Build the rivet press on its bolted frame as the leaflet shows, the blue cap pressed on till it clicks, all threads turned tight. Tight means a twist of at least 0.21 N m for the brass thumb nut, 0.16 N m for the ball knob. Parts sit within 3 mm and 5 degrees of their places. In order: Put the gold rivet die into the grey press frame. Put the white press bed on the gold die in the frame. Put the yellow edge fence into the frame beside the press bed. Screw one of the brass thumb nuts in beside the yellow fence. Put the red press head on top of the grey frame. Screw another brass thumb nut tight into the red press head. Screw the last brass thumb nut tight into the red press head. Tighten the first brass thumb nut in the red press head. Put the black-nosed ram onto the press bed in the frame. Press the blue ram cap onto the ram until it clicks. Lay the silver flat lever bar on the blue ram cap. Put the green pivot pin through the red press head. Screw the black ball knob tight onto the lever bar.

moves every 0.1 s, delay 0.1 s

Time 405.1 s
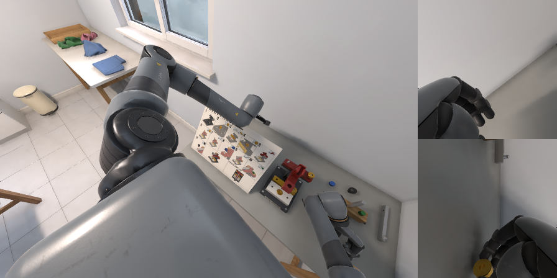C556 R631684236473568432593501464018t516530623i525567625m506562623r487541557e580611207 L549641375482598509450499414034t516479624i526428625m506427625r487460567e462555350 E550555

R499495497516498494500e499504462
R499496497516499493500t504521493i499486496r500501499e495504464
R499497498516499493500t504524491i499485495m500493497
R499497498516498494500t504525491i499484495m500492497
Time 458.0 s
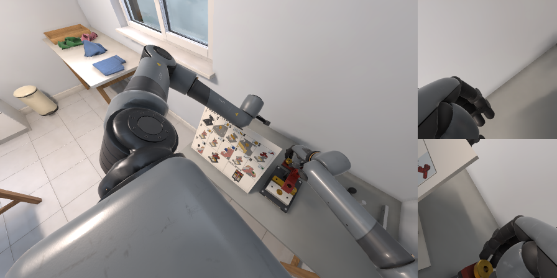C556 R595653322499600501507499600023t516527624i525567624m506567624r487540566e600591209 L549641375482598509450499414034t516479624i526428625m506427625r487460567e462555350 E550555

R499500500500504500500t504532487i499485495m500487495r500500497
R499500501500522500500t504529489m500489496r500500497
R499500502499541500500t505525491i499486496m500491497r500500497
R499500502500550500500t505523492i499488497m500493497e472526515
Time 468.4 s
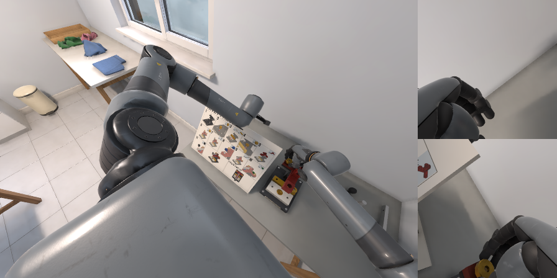C556 R595654322499600500514500599020t517529623i525566624m506565623r487540566e600591209 L549641376482598509450499414034t516479624i526428625m506427625r487460567e462555350 E550555

R499499502500550499500t503524492i499488497m500491497r500500497e472526513
R500499502500549499500t503518494i499491497m500493497r500500498
R500499502501531499500t501506498i500497499m500498499r500501500
R500499501501509499500t501500500i500501500m500501500r500500502
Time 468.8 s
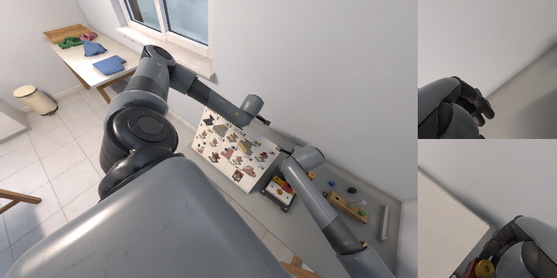C556 R595653323499600500572501570019t516529623i525565624m506565623r487540562e590601214 L549641375482598509450499414034t516479624i526428625m506427625r487460567e463555350 E550555

R500499500500481500500t501499500i500502500m500502500
R501499500500459500500t501499500i500503500m500502500e525482482
R501500499500450500500t500498500i500503500m500502500
R501500499500452500500t500501500i500499500m500502501r500500502
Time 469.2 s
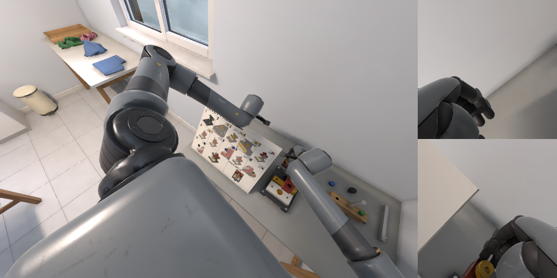C556 R595654323499600500542500591025t517526623i525568624m506567623r487540564e593599211 L549641376482598510450499414034t516479624i526428625m506427625r487460567e462555350 E550555

R501499500501470500500t501507499m500499500
R501498501501489501500t502521494i499491498m500492498r500500499
Rt504533487i499485496m500485495r500500497
R500499500500504500500t504535485i499484495m500486494
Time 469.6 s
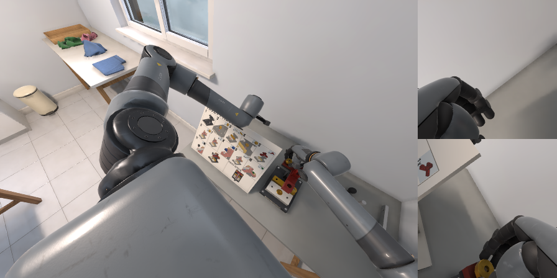C556 R595654322499600501507499600020t517529623i525566624m506565623r487540565e600591209 L549641375482598509450499414034t516479624i526428625m506427625r487460567e462555350 E550555

R500500501500522500500t504532487m500487495r500500497
R500500502500541500500t504529489i499486496m500488496r500500497e479524506
R500499502500550500500t505526490i499488496m500490496
R500500502500548499500t504518495i499492498m500493498
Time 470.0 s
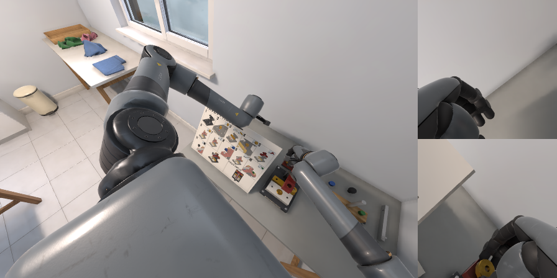C556 R595654323499600501546500589019t515530623i525565624m506564624r487540561e596597210 L549641376482598510450499414034t516479624i526428625m506427625r487460567e463555350 E550555

R500500502500531499500t501506498i500497499m500498499r500500501
R501499501500509499500t500500499i500501500m500501500
R501500500500482500500t500499500i500502500
R501500500500459500500i500503500m500502500e526482482
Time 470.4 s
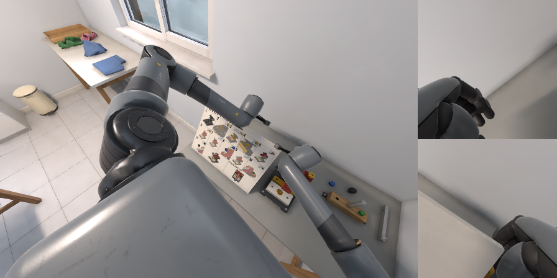C556 R595654323499600501571500570022t515527623i525566624m506565624r487540561e588602215 L549641375482598509450499414034t516479624i526428625m506427625r487460567e463555350 E550555

R501499499500449500500t500499500i500503500m500503500
R501499499500451500500t502500500i500499501m500501501r500500505
R501499500501470501500t502507499i500499500m500498500
Rt503521494i499491498m500491497r500500502
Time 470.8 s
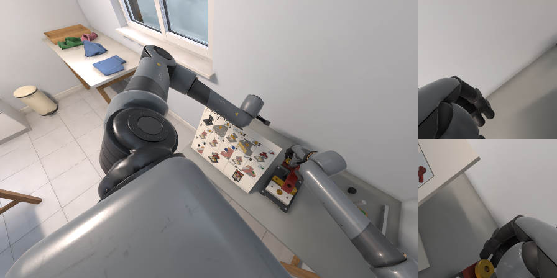C556 R595654323500600501511499599026t516526623i525568625m506568624r487540564e599593210 L549641376482598510450499414034t516479624i526428625m506427625r487460567e462555350 E550555

Rt504533487i499486495m500485494r500500497
R500499500500500500500t505534486i499485495m500487494r500500497
Rt505531487m500488495r500500497
Rt505528490i499486496m500489496r500500497
R499499501500504500500t505524492i499488497m500491497
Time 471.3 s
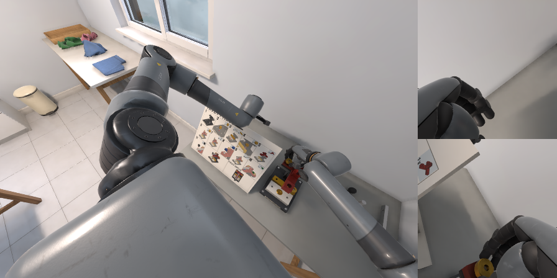C556 R595654322499600501507499600018t515530623i525566624m506564623r487540563e600591209 L549641376482598509450499414034t516479624i526428625m506427625r487460567e462555350 E550555

R499500501500521500500t504521493i499490497m500493497r500500497
R499500502500540500500t504517495i499492498m500494498r500501497
R498500502500550500500t503514497i500494499m500497499e472526515
R499500502500549499500t502509498i500496499m500498499
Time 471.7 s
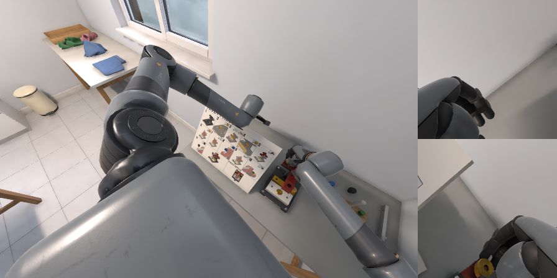C556 R595654322499600501536500593019t516530623i525567624m506564623r487541559e595597210 L549641376482598510450499414034t516479624i526428625m506427625r487460567e462555350 E550555

R499500502500532499500t501504499i500499499m500499499r500499501
R499500502500509499500t500501500i500501500m500500499
R500500501500482500500t501500500i500502500m500501500
R501500500500460500500t501499499i500502500m500501500e525483482
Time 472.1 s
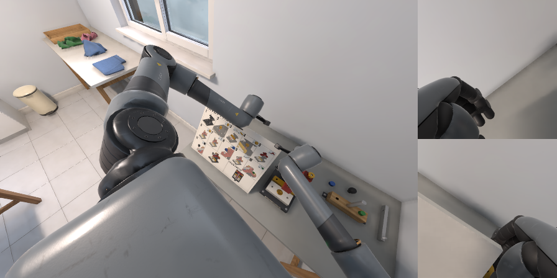C556 R595654322499600500573500568022t515528623i525567624m506565623r487540559e588602215 L549641375482598509450499414034t516479624i526428625m506427625r487460567e463555350 E550555

R501500500500450500500t501499499i500503500m500502500
R501500499500451500500t501501500i500499500m500502501r500500508
R501499500501470501500t501499500i500497500
R501499500501490501500m500502501
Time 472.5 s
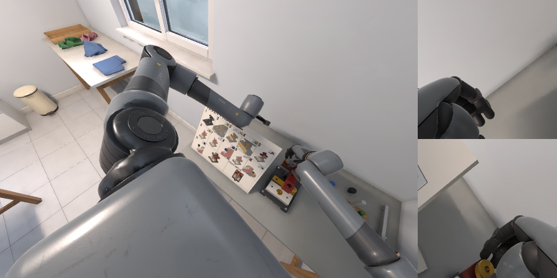C556 R595654322500600500516500599026t516526623i526569624m506567624r487540560e599593210 L549641376482598510449499414034t516479624i526428625m506427625r487460567e462555350 E550555

Ri500497500
R500500499500504500500t501513497i500497499m500495498r500500499
R500500500499522500500t503526492i499490497m500488495r500500497
R499500500499540500500t503529490i499488496m500487495
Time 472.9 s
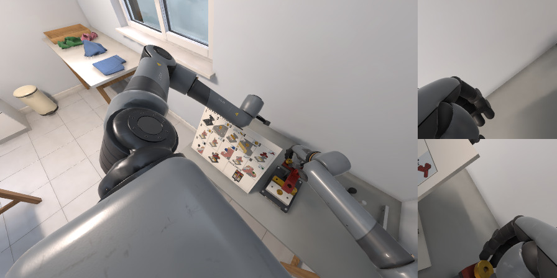C556 R595654322499600501514500599022t516528623i525566624m506566624r487540566e598594209 L549641375482598509450499414034t516479624i526428625m506427625r487460567e462555350 E550555

R499499502500549500500t503520494i499490497m500493498r500500497e472526513
R499499502501549499500t503516495i499492498m500494498
R499499502501532499500t502505499i500497500m500498500r500500501
R500500502500509499500t501500500i500501500m500501500
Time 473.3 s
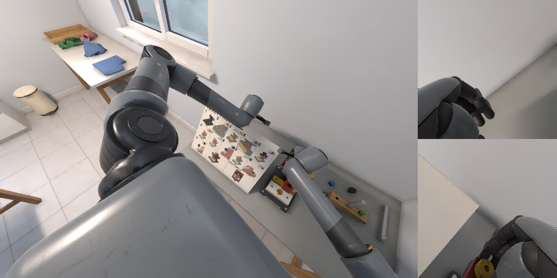C556 R595654322499600501568501573019t515529623i525566624m506564623r487540563e589602214 L549641376482598510450499414034t516479624i526428625m506427625r487460567e462555350 E550555

R500500501500481500500t501499500i500502500
R500500500500459500500t501499500i500503500m500502500e527481482
R501500500500449500500m500501499
R501499500500451500500t501499500i500499500m500502501r500500502
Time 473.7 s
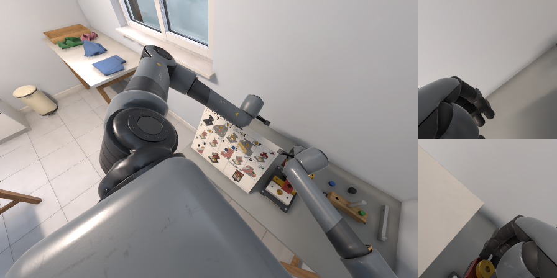C556 R595654323499600500552500586024t516527623i525568624m506566623r487540565e593599211 L549641375482598509449499414034t516479624i526428625m506427625r487460567e463555350 E550555

R501498500501469500500i500497500m500502501
Rm500503501
Ri500501500m500501500
R500500500500504501500t502514497i500496499m500494498r500500499
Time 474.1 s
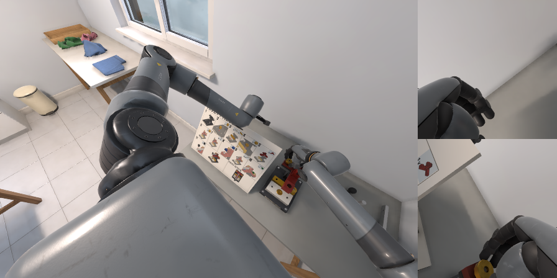C556 R595654322500600501507499600026t516526623i525567624m506568624r487540566e600591209 L549642375482598509450499414034t516479624i526428625m506427625r487460567e462555350 E550555

R500500500500522501500t503525492i499490497m500488496r500500497
R499500500500540500500t503527491i499488497m500488496
R499500502500549499500t504528489i499486496m500490496r500500497e472527513
R499500502500549499500t503522493i499489497m500492497
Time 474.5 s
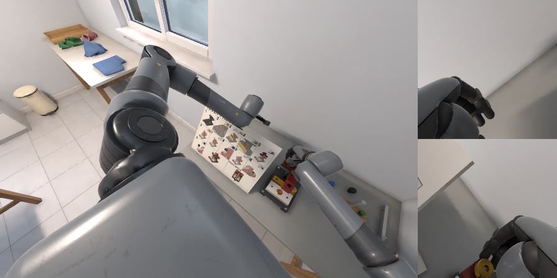C556 R595654322499600501537500593019t516530622i525567624m506564623r487540564e595597210 L549641376482598510450499414034t516479624i526428625m506427625r487460567e462555350 E550555

R499499502500531499500t501507498i500497499m500497499r500500501
R500500502500509500500t501499500i500501500m500501500
R501500501500481500500t501499500i500502500m500501500
R501500500500459500500t501499500i500503500m500502500e526482482
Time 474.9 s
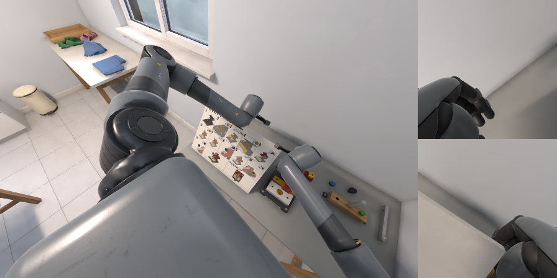C556 R595653322499600500574500567021t515528623i525566624m506565623r487540564e588602215 L549641375482598509450499414034t516479624i526428625m506427625r487460567e463555350 E550555

R501500499500449500500
R501499499501451500500t500499501i500499501m500503502r500500502
R501498500501470500500i500497501
Rm500502501r500500502
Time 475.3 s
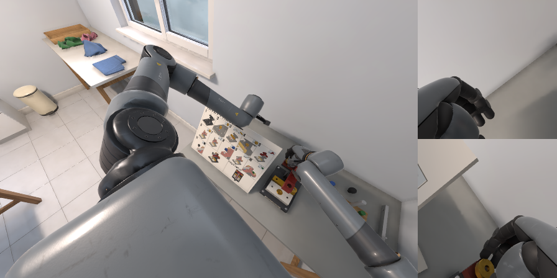C556 R595654322500600500517500599025t516527623i526569624m506567623r487540565e599593209 L549641376482598510449499414034t516479624i526428625m506427625r487460567e462555350 E550555

R499500500500498501500t501508498i500497499m500496499
R499500500500503501500t502521494i499491497m500490496r500500498
R500500500500521500500t502522493m500490496r500500497
R499500501500541500500t502517495m500494498
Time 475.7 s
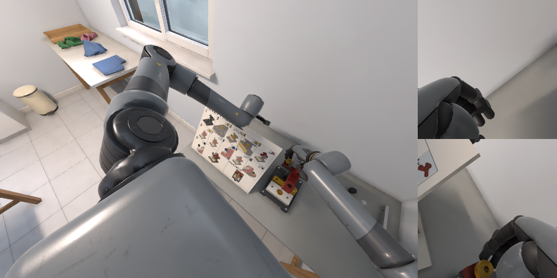C556 R595654322499600500509500600021t516528623i525566624m506565624r487540566e600591209 L549641375482598509450499414034t516479624i526428625m506427625r487460567e463555350 E550555

R499499502500550500500t503518494i499491497m500494498r500500497e472526513
R500499502500548499500t503514496i499493498m500495498
R500499501500531499500t501505499i500498499m500498499r500500501
R500499501500509499500t501500500i500501500m500501500
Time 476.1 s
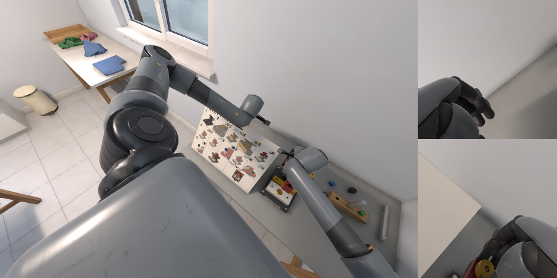C556 R595654323498600500567501574020t515529623i525565624m506564623r487540562e590601214 L549641376482598509450499414034t516479624i526428625m506427625r487460567e463555350 E550555

R500499501500481499500t500499500i500502500m500501500
R501499500500459500500t501499500i500502500m500502500e525482482
R501500499500450501500t500499500i500503501m500502500
R501500499501451501500t501500500i500499500m500502501r500500503e530468491
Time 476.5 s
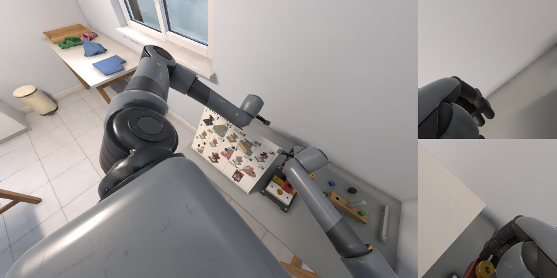C556 R595654323499600500551500586024t516526623i525567624m506566623r487540564e593599212 L549641376482598509450499414034t516479624i526428625m506427625r487460567e463555350 E550555

R501499500501470500500t502507499m500499500r500500502
R501498500501489500500t503521495i499491498m500492498r500500499
Rt504533487i499485495m500485494r500500497
R500499501500504500500t504535485i499484495m500486494
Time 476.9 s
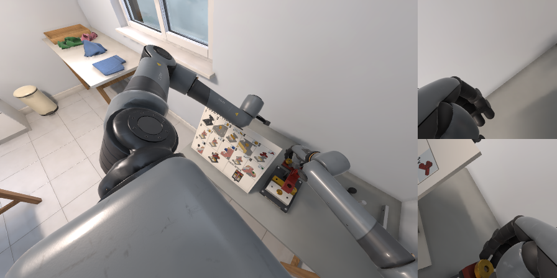C556 R595654322500600501507499600022t517528623i525567624m506566623r487540566e600590209 L549641375482598509450499414034t516479624i526428625m506427625r487460567e462555350 E550555

R499499502500522500500t504531487i499483495m500487495r500500497
R499499502500541500500t505527489i499485495m500490496r500500497
R499499502500550500500t505523492i499488497m500491497
R499499502500548500500t504516495i499492498m500494498
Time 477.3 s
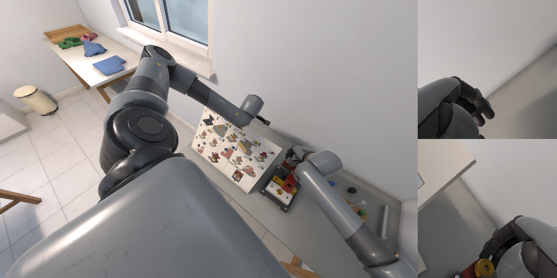C556 R595654322499600500537500593018t514530623i525566624m506564623r487540562e595597210 L549641376482598510450499414034t516479624i526428625m506427625r487460567e462555350 E550555

R499499502501531499500t501506499i500497500m500498500r500500501
R500499502501509499500t500500499i500501500m500500499
R500500501500482500500t500500499i500502500m500501500e514491492
R501500500500460500500t501500500i500503500m500502500
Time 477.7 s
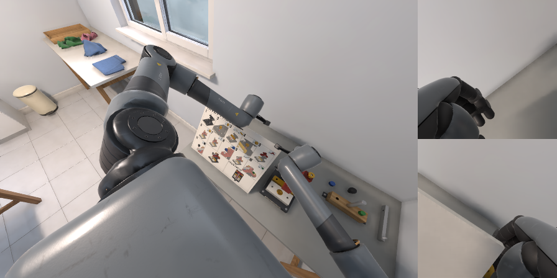C556 R595654322499600501574500568021t514528623i525566625m506565624r487540562e588603215 L549641375482598509450499414034t516479624i526428625m506427625r487460567e463555350 E550555

R501499500500449500500t501500500i500503500m500502500
R501499499500451500500t503500501i500498500m500502501r500500505
R501499500501470500500t503506499m500498500e519476498
Rt503520495i499490498m500492498r500500501
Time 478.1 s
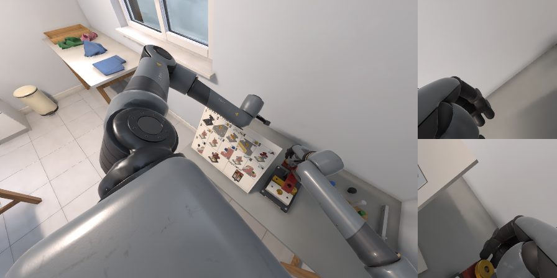C556 R595654322500600500516500599025t515526623i526569624m506567624r487540563e599593209 L549641376482598510449499414034t516479624i526428625m506427625r487460567e462555350 E550555

Rt504532487i499485495m500485494r500500497
R500499500500500501500t504532487i499485495r500500497
Rt504528489m500489495r500500497
Rt504524491i499486496m500490496r500500497
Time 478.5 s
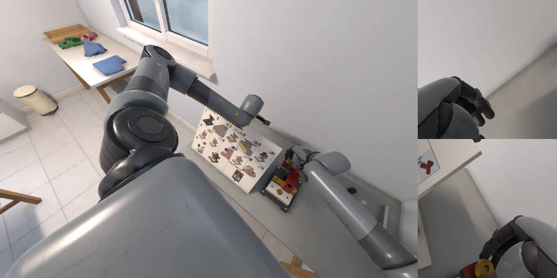C556 R595654322499600501507499600018t516530623i525567624m506564623r487540563e601590209 L549641376482598510450499414034t516479624i526428625m506427625r487460567e462555350 E550555

R499499501500504500500t503520493i499490497m500492497
R499499501499521500500t503517495i499491498m500494498r500500497
R498499502499540500500t503515496i499493498m500495499r500501497
R498500502500550499500t503513497i499494499m500496499
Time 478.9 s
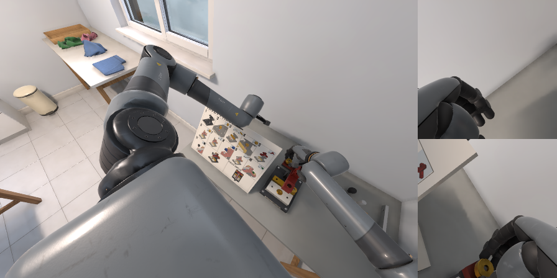C556 R595654322499600500520500598019t515530623i525566624m506564623r487540560e599593209 L549641376482598509450499414034t516479624i526428625m506427625r487460567e462555350 E550555

R499500502501549499500t503509498i500496499m500497499
R499499501501532499500t502504499i500499500m500499499r500499501
R500500501500509499500t501501500i500501500m500500499
R501500500499482500500t501499500i500502500m500500499
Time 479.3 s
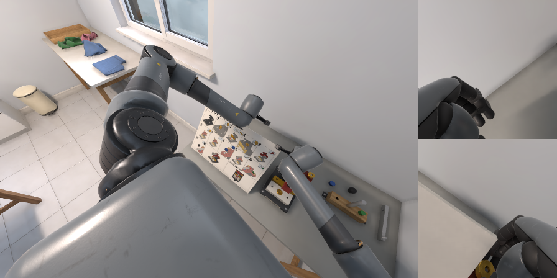C556 R595653323499600501573500568021t514528623i525566624m506565624r487541558e588602215 L549641375482598509450499414034t516479624i526428625m506427625r487460567e463555350 E550555

R501500499500460500500t501499500i500503500m500501500e526482482
R501500499500449500500t501499499i500504500m500502500
R502500499500451500500t501502500i500498500m500502501r500500508
R501499500501470500500t502507499m500499500r500500507
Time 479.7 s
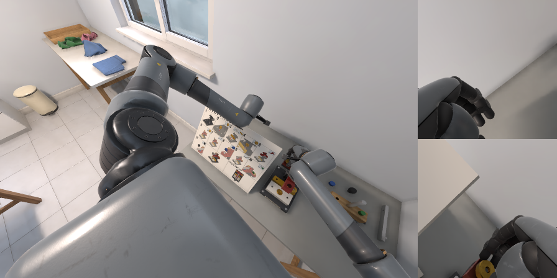C556 R595654323499600500533500594025t515526623i525568624m506567624r487540559e596596210 L549641376482598510449499414034t516479624i526428625m506427625r487460567e462555350 E550555

Rt503520495i499490498m500492498r500501504
Rt504533488i499486496m500486495r500501498
R500500500500504501500t504534486i499485495m500487495r500500497
R500500501500521501500t504530488r500500497
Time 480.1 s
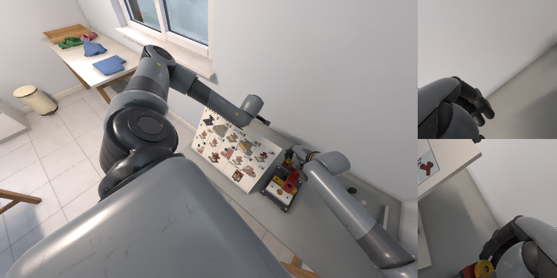C556 R595654322500600501507499600020t516529623i525566624m506564623r487541564e600591209 L549641376482598509450499414034t516479624i526428625m506427625r487460567e462555350 E550555

R499500501499540500500t504526491i499487496m500491497r500500497
R499500502499550499500t505522493i499490497m500492497e472526514
R500500501500549499500t505515496i500494498m500494498
R501500501501532499500t503505499i500499500m500497499r500500501
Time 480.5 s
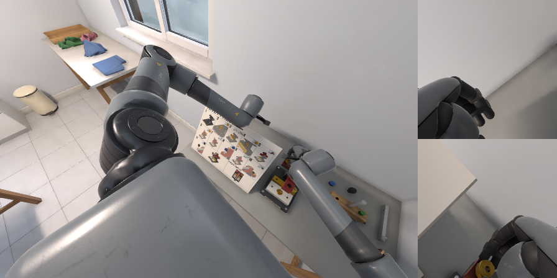C556 R595654323499600500553501585019t512530623i525564624m506565624r487541561e593599212 L549641376482598509450499414034t516479624i526428625m506427625r487460567e462555350 E550555

R502500500500510499500t502500500i500502500m500499499
R502500499500482500500t502500500i500503501m500500499
R502500499500460500500t502499499i500503500m500501499e525483482
R501500499500450500500t501499500i500503500m500502500
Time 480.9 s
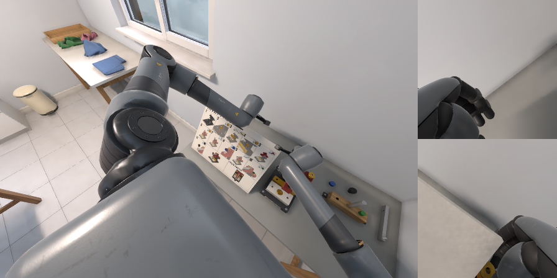C556 R595654323499600501565500576023t513527623i525566624m506566624r487540561e590601213 L549641375482598509450499414034t516479624i526428625m506427625r487460567e463555350 E550555

R501499499500451500500t503501500i500498500m500500501r500500505
R501499500501470501500t503506500i500498500
R501499500501490501500t504520495i499491498m500493498r500500502
Rt504532488i499485496m500487495r500500497
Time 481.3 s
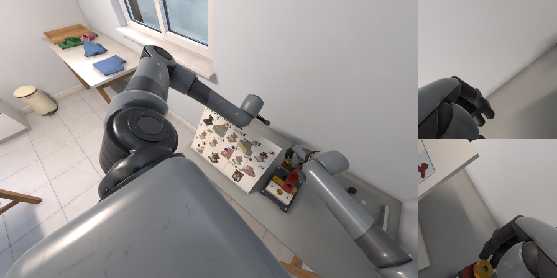C556 R595654323499600501509499600024t516527623i525567624m506567624r487540565e600591209 L549641375482598509450499414034t516479624i526428625m506427625r487460567e462555350 E550555

R499500500500504500500t504532487i499485495m500488495r500500497
R499500501499521500500t504528489i499484495r500500497
R499500502499540500500t504524492i499486496m500491497r500500497
R499500502500550500500t505520494i499489497m500492498e472526513
